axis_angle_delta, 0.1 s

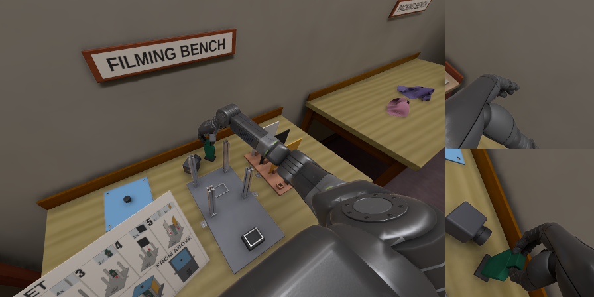R 603 -295 121, 9 -14 -98, 83 55 0, 20, tips 15 29 124, 24 65 125, 6 65 125, -10 40 61, -21 39 55. L 455 386 495, 59 -73 -34, -74 -66 12, 96, tips 15 12 123, 21 -106 124, 4 -106 125, -13 -107 122, -28 -104 102. Base. Head -31 46. Camera 61 -41 695, 59 -36 -72, -52 -85 0

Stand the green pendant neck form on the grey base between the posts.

right position: 0.0 0.0 0.6; gripper: 0.6; thumb: 0.1 1.2 -0.3; index: -0.1 -0.6 -0.2; middle: 0.0 -0.6 -0.2; ring: 0.0 0.0 -0.2; little: 0.1 0.0 -0.1
left position: 0.0 0.0 0.0
base: 0.0 0.0 0.0
